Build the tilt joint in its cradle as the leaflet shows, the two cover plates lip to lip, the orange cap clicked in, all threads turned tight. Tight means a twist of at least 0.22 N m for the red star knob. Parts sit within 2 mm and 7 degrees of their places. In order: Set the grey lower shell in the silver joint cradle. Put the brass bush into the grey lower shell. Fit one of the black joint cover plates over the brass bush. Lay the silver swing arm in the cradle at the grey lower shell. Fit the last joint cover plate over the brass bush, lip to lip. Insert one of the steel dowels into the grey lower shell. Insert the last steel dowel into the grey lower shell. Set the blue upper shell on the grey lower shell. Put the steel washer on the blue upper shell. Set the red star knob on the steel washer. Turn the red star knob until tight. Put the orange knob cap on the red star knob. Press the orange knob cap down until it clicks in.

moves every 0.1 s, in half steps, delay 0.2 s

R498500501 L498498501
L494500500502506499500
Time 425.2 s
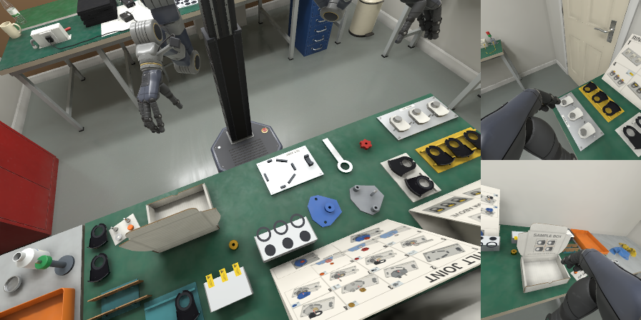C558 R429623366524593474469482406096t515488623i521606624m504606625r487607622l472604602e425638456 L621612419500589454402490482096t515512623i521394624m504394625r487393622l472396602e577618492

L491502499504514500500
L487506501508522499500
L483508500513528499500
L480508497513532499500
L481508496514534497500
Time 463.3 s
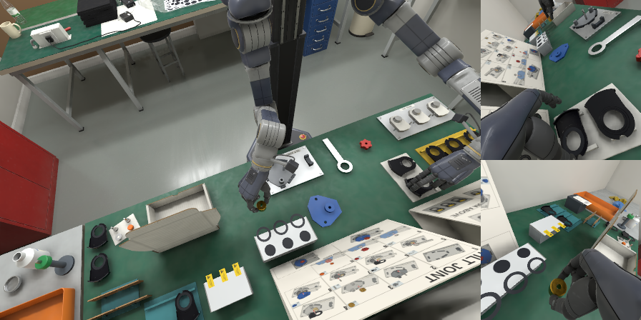C558 R495669309520595476422500437014t515526624i515567625m507545563r490543556l478541551e503667402 L631682330497600498591503542096t515511623i524395625m507394625r490460566l479461560e644629414

R510498526500462500500
R512498525500462500500
R512498525499462498500
R512498525499462498500
R513498527500462500500
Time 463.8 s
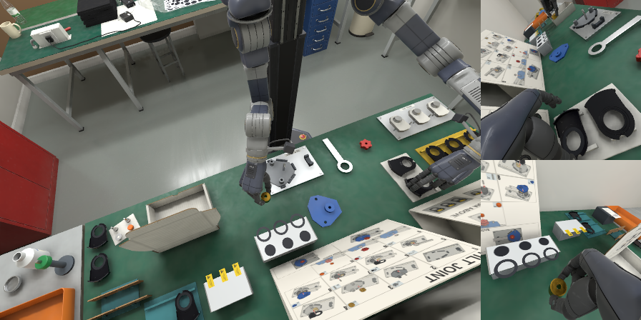C558 R498669316527595484449500414014t515526624i515567625m507545563r490543556l478541551e500668409 L631682330497600498591503542096t515511623i524395625m507394625r490460566l479461560e644629414

R513498527500462500500
R512500525500462500500
R512500525500462500500
R512498525500462500500
R512498525500464500500
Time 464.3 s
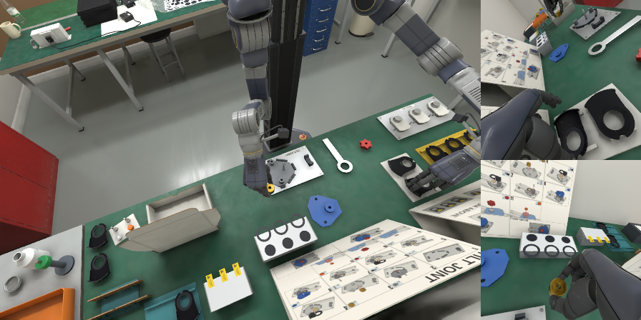C558 R502669324531595496487500401014t515526624i515567625m507545563r490543556l478541551e498669412 L631682330497600498591503542096t515511623i524395625m507394625r490460566l479461560e644629414

R514498527502462499500
R514498527502462499500
R514498525499462498500
R512498525499462498500
R512498525500462500500
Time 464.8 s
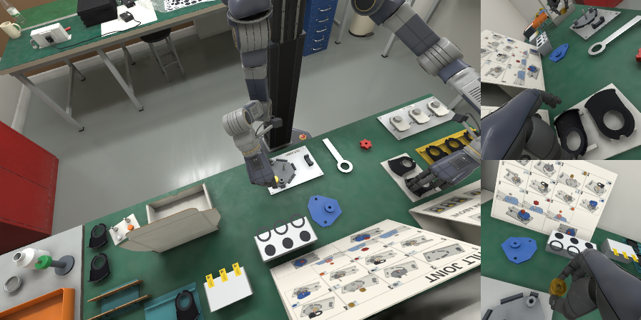C558 R506669331530595507522501403014t515526624i515567625m507545563r490543556l478541551e498669410 L631682330497600498591503542096t515511623i524395625m507394625r490460566l479461560e644629414

R514498525500462500500
R514500527500462500500
R514498527500462500500
R514498527500464500500
R514498527500464500500
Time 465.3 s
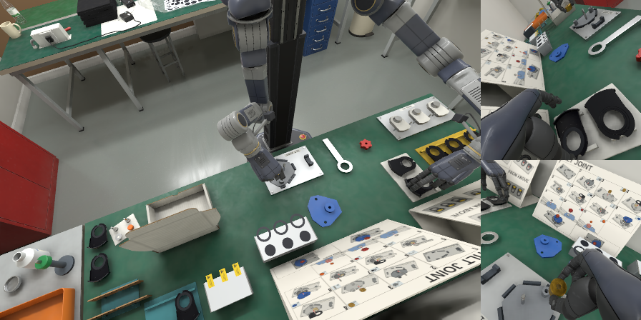C558 R510669338526595517556500417014t515526624i515567625m507545563r490543556l478541551e498668407 L631682330497600498591503542096t515511623i524395625m507394625r490460566l479461560e644629414

R514498525502462499500e489498483
R513498523502464499500e466500489
R513498523500468500500e449500496
R513498523500468500500e445498497
R514500525499466498500e447494495
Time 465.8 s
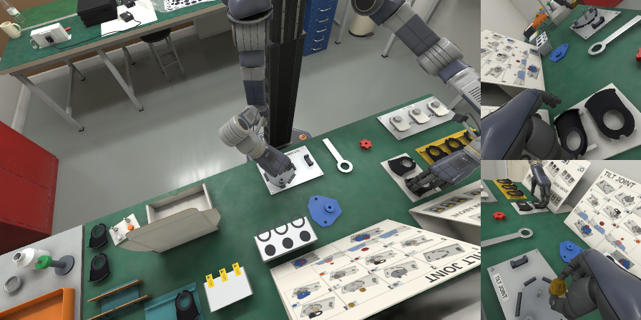C558 R514669345518595526581501441014t515526624i515567625m507545563r490543556l478541551e494667403 L631682330497600498591503542096t515511623i524395625m507394625r490460566l479461560e644629414

R511508524500470500500e461494498
R509516518502478499500
R504512511502488499500
R502506506
R501500502
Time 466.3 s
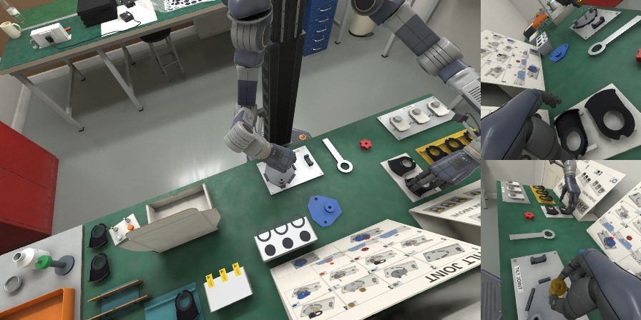C558 R516671350511595530593501463014t515526624i515567625m507545563r490543556l478541551e484667403 L631682330497600498591503542096t515511623i524395625m507394625r490460566l479461560e644629414

hold
hold
R500500500497500499500 L499508503
R502502499 L499524503502500499500
R502502499499500498500 L499532503
R502502499 L498530501
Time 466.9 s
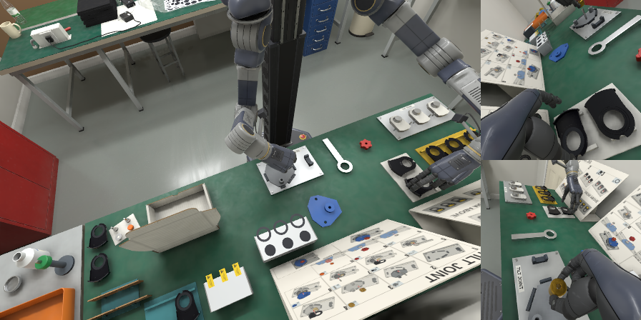C558 R517672350511595529593500464014t515526624i515567625m507545563r490543556l478541551e484667404 L631682330497600498591503542096t515511623i524395625m507394625r490460566l479461560e644629414

R501504502 L496520501
R499510503
R499514503 L500500504
R499516503
R499520503
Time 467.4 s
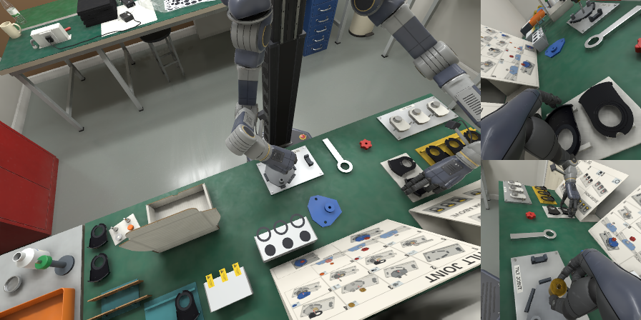C558 R517673350512595529593499464014t515526624i515567625m507545563r490543556l478541551e484667405 L631689330498600499591503542096t515511623i524395625m507394625r490460566l479461560e642631413

R498528501
R500534500
R501534502
R499528503
R498522501
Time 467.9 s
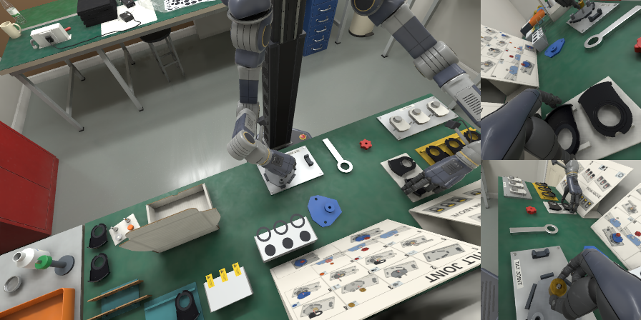C558 R517679350512595529593499464014t515526624i515567625m507545563r490543556l478541551e486668408 L631689330498600499591502542096t515511623i524395625m507394625r490460566l479461560e642631413

R499512503
R499504503
hold
hold
Rt501511498i501490498 Lt500492501i500505501m500505500
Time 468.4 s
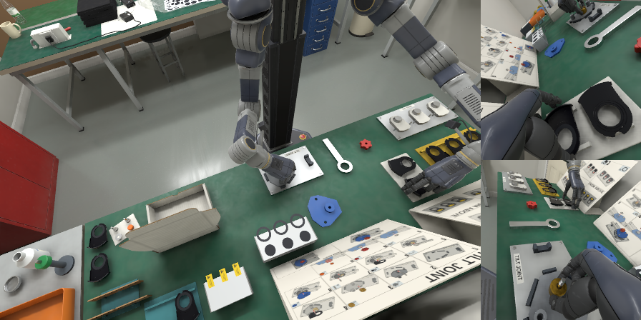C558 R517686350512595529593499464014t515526624i515567625m507545563r490543556l478541551e487669411 L631689330498600499591502542096t515511623i524395625m507394625r490460566l479461560e642631413

Rt500503499i500497499
Rt500499500i500501500 Lt500493501i500505501m500505500
Rt500498500i500502500 Lt500495500i500504500m500505500
Rt500497500i500503500 Lt500496500i500504500m500505500
Rt500496500i500504500m500500501 Lt500496500m500505500
Rt500495500i500505500m500499505r500499502l500499504 Lt500497500i500499500m500501500
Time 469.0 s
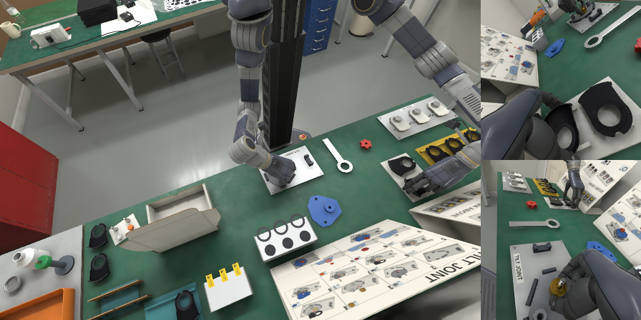C558 R517686350512595529593499464017t515525624i514569625m507545563r490543556l478541551e487669411 L631689330498600499591502542087t515503625i523401626m507400625r490460566l479461560e642631413

Rm500500506r500498506l500499503 Lt500493501i500501500m500503500r500499498l500500498
Rm500500506r500499504l501498506 Lt500490501i500503501m500504500r500500497l501500497
Rm500500506r500498506l501499504 Lt500491501r500500497
Rr500499505l500500503 Lt500491501i500504501m500506501r500500497l501499497
Rr500499503l500500502 Lm500506500r500500497
